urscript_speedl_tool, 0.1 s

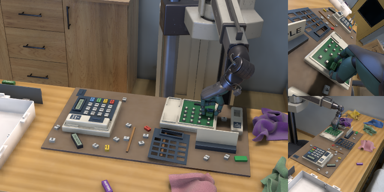R 292 968 1390, 7 100 1, -98 6 17, 15, tips 15 23 122, 16 72 123, 7 34 79, -8 30 71, -18 31 64. Base. Camera 1025, 2 54 84, 100 -3 0

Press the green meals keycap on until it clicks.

speedl(in_tool([-0.002, 0.010, -0.002, 0.00, 0.00, 0.00]), a=5)
rq_move(211)
set_thumb([0.000, 0.000, 0.000])
set_index([0.001, 0.010, 0.001])
set_middle([-0.010, 0.009, 0.022])
set_ring([0.000, 0.003, 0.013])
set_little([-0.002, 0.004, 0.013])
set_base([0.000, 0.000, 0.00])
